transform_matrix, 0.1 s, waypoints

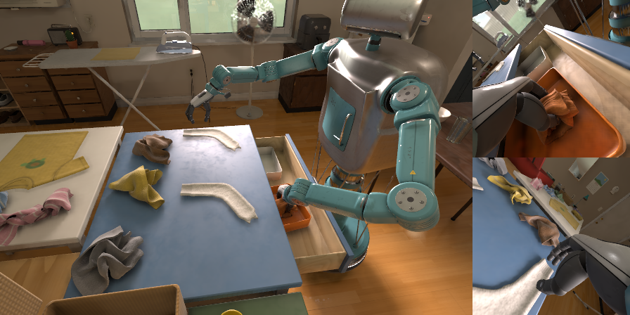R 682 -221 199, 8 2 -100, 98 17 9, 45, tips 15 17 124, 21 77 125, 4 77 125. L 384 195 29, 0 0 -100, -11 99 0, 11, tips 15 -33 124, 21 -59 126, 4 -58 125. Base. Camera 672 791 785, -12 -77 -63, -99 15 1
right matrix: -0.175 0.981 0.084 0.682 0.985 0.174 0.016 -0.221 0.001 0.086 -0.996 0.199; gripper: 0.045; thumb: 0.015 0.017 0.124; index: 0.021 0.077 0.125; middle: 0.004 0.077 0.125
left matrix: -0.994 -0.112 -0.002 0.384 -0.112 0.994 -0.001 0.195 0.002 -0.001 -1.000 0.029; gripper: 0.011; thumb: 0.015 -0.033 0.124; index: 0.021 -0.059 0.126; middle: 0.004 -0.058 0.125
base: 0.000 0.000 0.000

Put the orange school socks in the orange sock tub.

right middle: 0.004 0.076 0.125
left matrix: -0.995 -0.103 0.000 0.386 -0.103 0.995 0.000 0.196 0.000 0.000 -1.000 0.017; gripper: 0.009; thumb: 0.015 -0.034 0.125; index: 0.021 -0.059 0.125; middle: 0.004 -0.057 0.125
